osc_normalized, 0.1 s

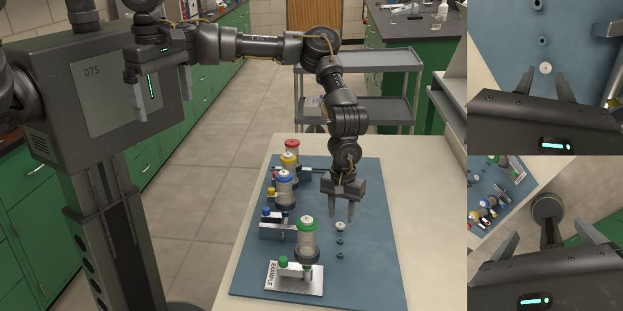R 314 -33 494, 0 0 -100, 0 -100 0, 110. L 517 352 64, 0 0 -100, -100 -8 0, 42. Camera 873 -484 738, -58 67 -46, 78 62 -9

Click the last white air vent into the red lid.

[0.000, 0.000, 0.000, 0.000, 0.000, 0.000, -1.00, 0.000, 0.000, -0.053, 0.000, 0.000, 0.000, 0.23]
